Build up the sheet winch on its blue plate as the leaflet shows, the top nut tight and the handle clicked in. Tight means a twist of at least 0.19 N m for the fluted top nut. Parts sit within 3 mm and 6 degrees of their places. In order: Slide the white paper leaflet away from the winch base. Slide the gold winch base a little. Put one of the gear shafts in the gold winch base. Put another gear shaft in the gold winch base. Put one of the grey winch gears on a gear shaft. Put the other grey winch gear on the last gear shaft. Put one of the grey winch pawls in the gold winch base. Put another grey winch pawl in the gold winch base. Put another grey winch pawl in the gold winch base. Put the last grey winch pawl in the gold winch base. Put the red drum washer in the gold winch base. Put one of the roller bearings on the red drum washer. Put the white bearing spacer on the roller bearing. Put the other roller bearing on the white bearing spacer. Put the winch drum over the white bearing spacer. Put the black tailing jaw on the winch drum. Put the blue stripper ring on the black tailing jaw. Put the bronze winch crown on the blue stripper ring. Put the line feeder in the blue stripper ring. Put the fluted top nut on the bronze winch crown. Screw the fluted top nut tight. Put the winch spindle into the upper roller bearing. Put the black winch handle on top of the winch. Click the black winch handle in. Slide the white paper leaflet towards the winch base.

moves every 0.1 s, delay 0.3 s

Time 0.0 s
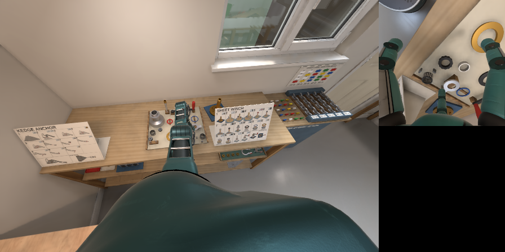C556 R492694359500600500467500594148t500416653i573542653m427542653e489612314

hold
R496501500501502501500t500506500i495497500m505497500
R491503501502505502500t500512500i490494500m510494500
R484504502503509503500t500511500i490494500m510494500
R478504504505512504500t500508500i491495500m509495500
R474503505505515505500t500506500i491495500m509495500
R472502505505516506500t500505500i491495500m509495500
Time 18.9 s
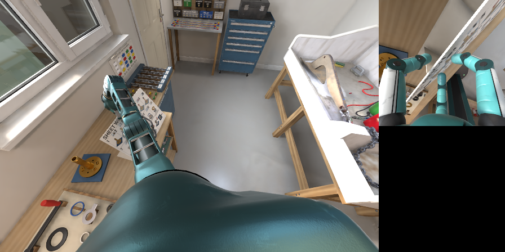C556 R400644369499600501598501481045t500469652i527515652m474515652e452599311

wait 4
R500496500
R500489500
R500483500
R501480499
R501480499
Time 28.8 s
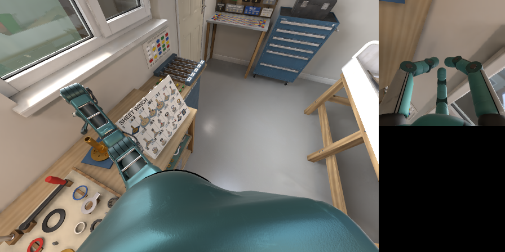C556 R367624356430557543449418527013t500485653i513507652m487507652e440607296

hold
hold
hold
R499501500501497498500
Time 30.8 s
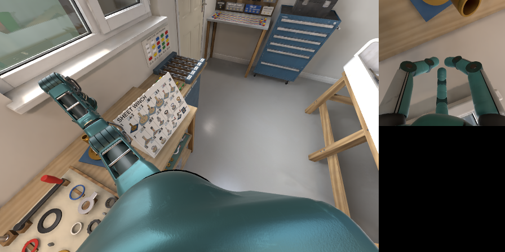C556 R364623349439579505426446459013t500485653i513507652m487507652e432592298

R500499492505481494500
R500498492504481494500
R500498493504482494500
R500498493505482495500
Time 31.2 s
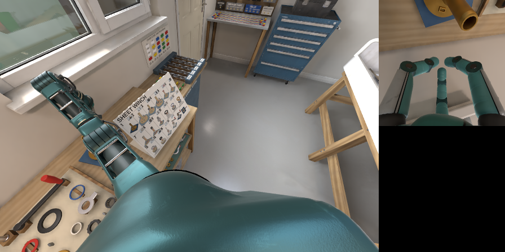C556 R364623345448585495436456437013t500485653i513507652m487507652e431589297

R500499493505481495500
R500498494505481495500
R499498494505481495500
R499498494506481496500
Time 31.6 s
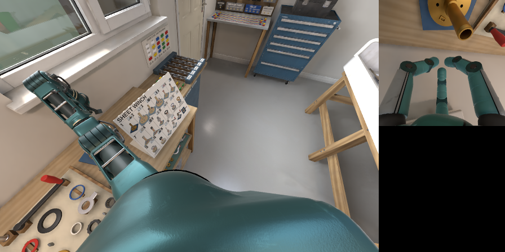C556 R365622342457589488452466419013t500485653i513507652m487507652e429588296

R499498495506481496500
R499498496506481496500
R498498496506481496500
R498499496507482496500
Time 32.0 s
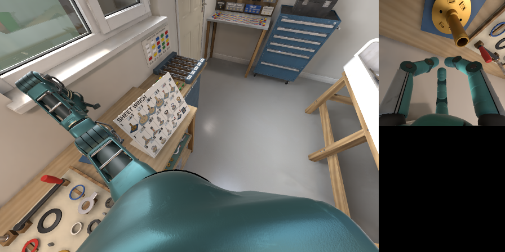C556 R365622340467593484474475407013t500485653i513507652m487507652e428587295

R498499497507482496500
R499500497507482496500
R499499498507481496500
R499500498507481496500
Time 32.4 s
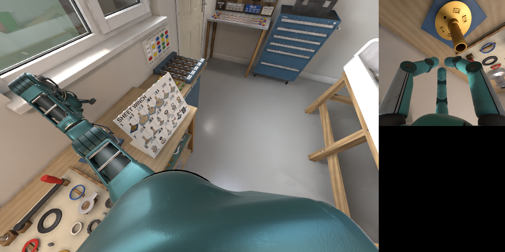C556 R364621338477596486498485401013t500485653i513507652m487507652e427588293

R498501499506482496500
R498503498506482495500
R499503498507482495500
R499504497507481495500
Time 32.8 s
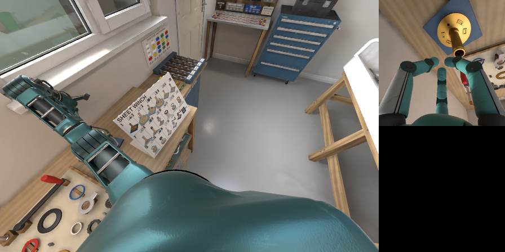C556 R364621338487599490524494403013t500485653i513507652m487507652e426589291

R499506497505481496500
R499509496504483496500
R500511496503486497500
R500512497502489498500
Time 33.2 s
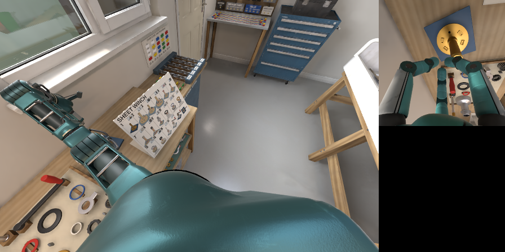C556 R364623337496600497549499413013t500485653i513507652m487507652e426591290

R500512498501493498500
R501508499
R500503499500499500500
hold
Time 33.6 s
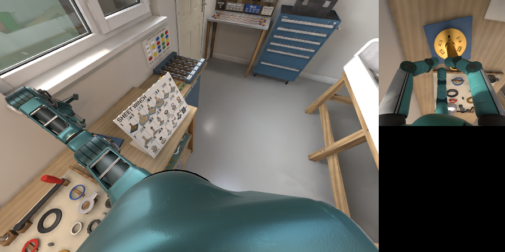C556 R364628335500600500563500422013t500485653i513507652m487507652e426594288

hold
R500504499
R499510499
R499515499
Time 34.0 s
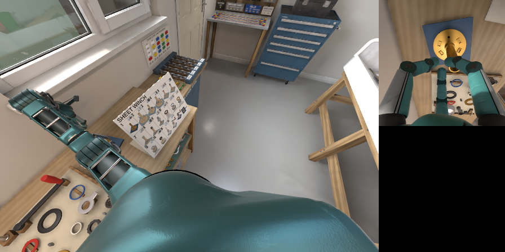C556 R364629335500600500563500423013t500485653i513507652m487507652e426595288

R500517499
R500519499
R500520500
R500521500
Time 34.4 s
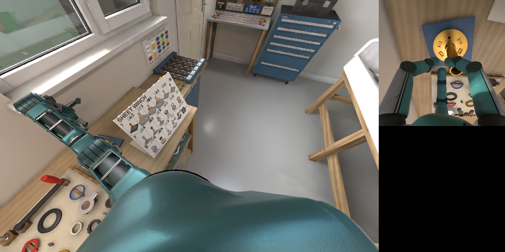C556 R364634335500600500563500423013t500485653i513507652m487507652e427597287

R500521500
R500520500
R500520500
R501521500
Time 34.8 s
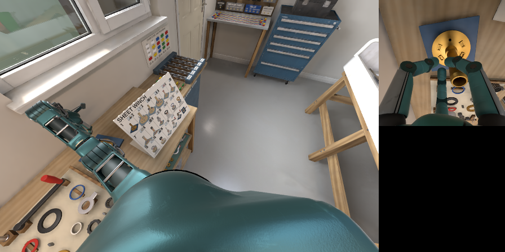C556 R363642335500600500563500423013t500485653i513507652m487507652e428600286

R500520500
R500519500
R500516500
R500510500
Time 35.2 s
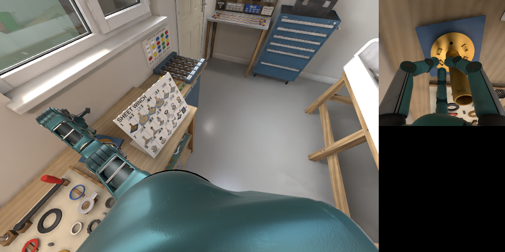C556 R364651335500600499563499422013t500485653i513507652m487507652e429603286

hold
hold
hold
hold
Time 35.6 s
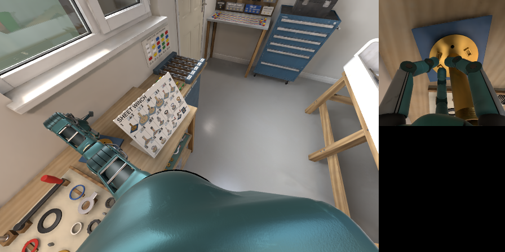C556 R363655335500600500563500423013t500485653i513507652m487507652e430604286

R502500498
R504500496
R506500494
R506500495501500500500
R505500495
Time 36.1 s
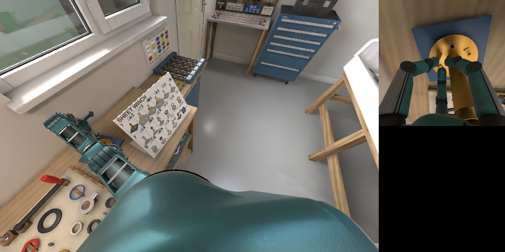C556 R364655334500600500563500423013t500485653i513507652m487507652e431605285

R505500495
R506501494
R508501492m498501501
R511501490
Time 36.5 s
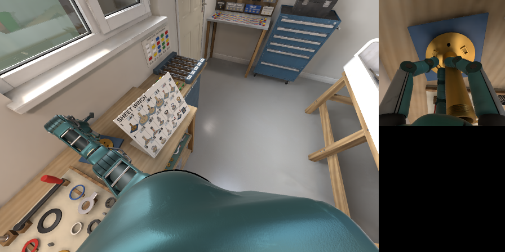C556 R366655332499600501563501422012t500485653i513507652m488507652e433609283

R514501487
R518501483m497502501
R522502479i501500500
R524502477m496502501
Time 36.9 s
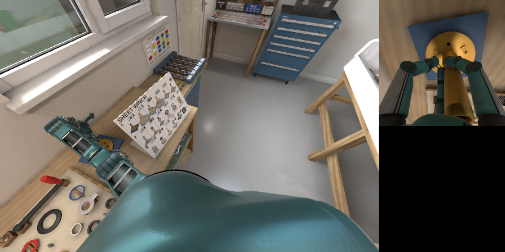C556 R367655330498600502563503422012t500485653i513507652m489507652e435612280

R525502476
R525502476m496503502
R524502476
R520502481m495503502
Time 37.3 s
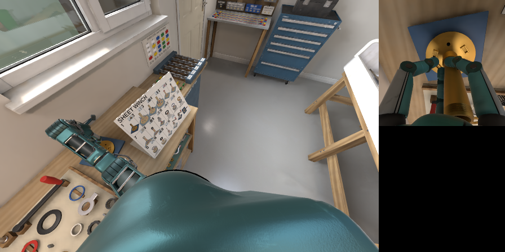C556 R371655326497600503563504422012t500485653i513507652m488507652e439618277

R515502485
hold
Rm494503502
Ri501501501
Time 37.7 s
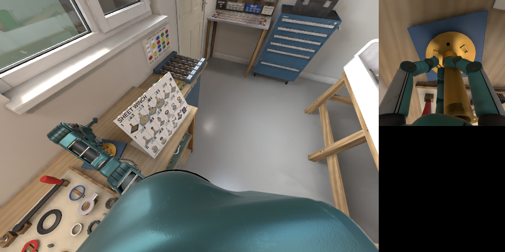C556 R374655323498600502563503422012t500485653i513507652m488507652e441621276

R508502492
R504502496m494504502
R501501500
R497501504499499499500
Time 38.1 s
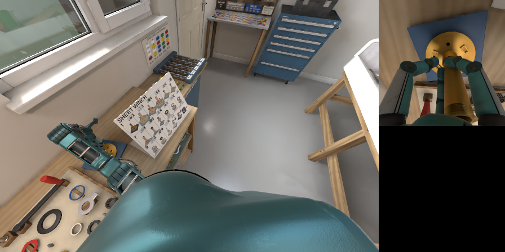C556 R375655323498600502563503422013t500485653i513507653m488507652e440621276

R494498506m494503502
R494492506
R496483504m502499500
R499475501m504497499
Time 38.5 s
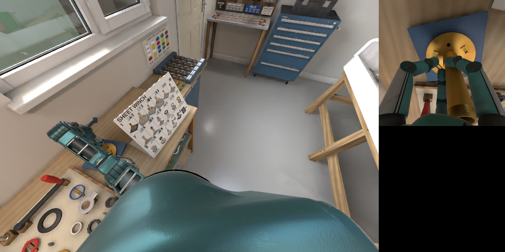C556 R372655326500600501563501423017t500485653i514508653m483510654e437618279

R500469500i500500499
R500466500
R500467500
R500467500
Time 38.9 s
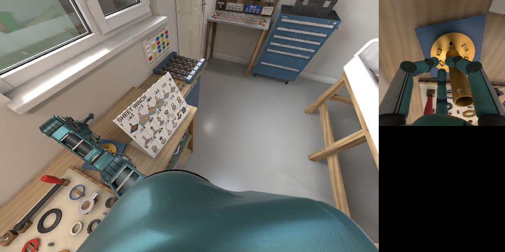C556 R371646326499600501563501423015t500485653i514508653m485508653e435614281

R500470500
R500475500
R501483499
R501492500
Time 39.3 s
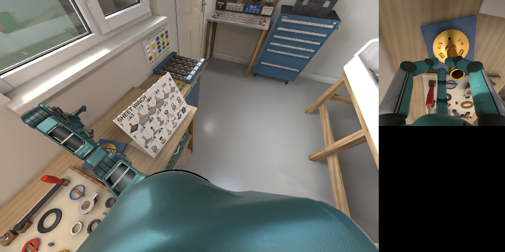C556 R371632326499600501563501423015t500485653i514508652m486508653e431608283

R500497500
hold
hold
R499495493498501499500t500495499i504502500m497502499
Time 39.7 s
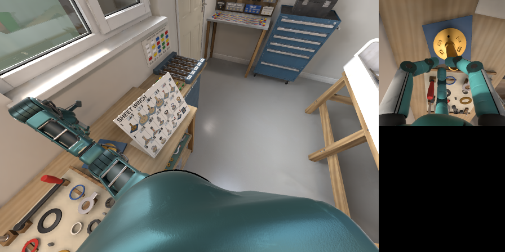C556 R371628326500600501564501423015t500485653i514508652m486508653e430606283

R498490484496503498500t500494499i505503500m496503499
R496491473494505497500t500495500
R496498464492506496500
R496506460491507495500
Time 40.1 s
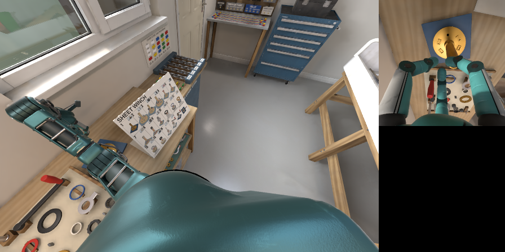C556 R371626323501600498562498422021t500481652i516509652m484509652e429605283

R498512461492507495500
R499514468494505496500
R500511478495503498500
R500506489497502499500
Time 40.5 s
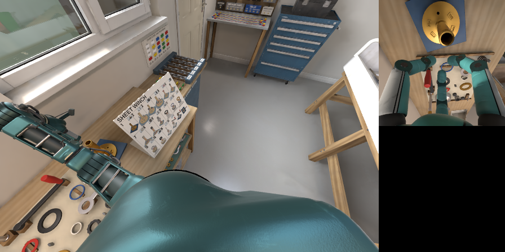C556 R370627308506599487554485417026t500478653i518511652m482510652e425604277

hold
hold
hold
hold
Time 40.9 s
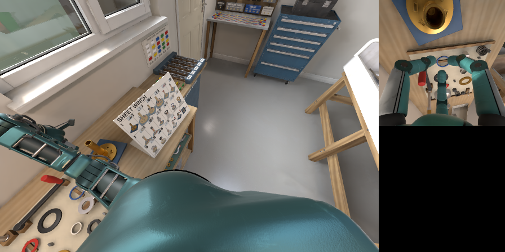C556 R369631302508598482551481416026t500478653i518511652m482510652e425606275

B500500506
B500500516
B500500529
R499500498 B500500540
B500500551
B500500560
